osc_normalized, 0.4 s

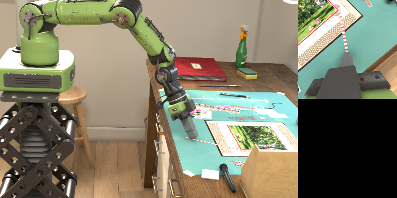R 554 -181 769, 44 -26 -86, -51 -86 0, 0. Camera 248 -1717 1437, 9 94 -33, 100 -8 6

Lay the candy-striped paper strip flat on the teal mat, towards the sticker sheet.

[-0.012, 0.190, 0.000, -0.004, 0.000, -0.443, 1.00]
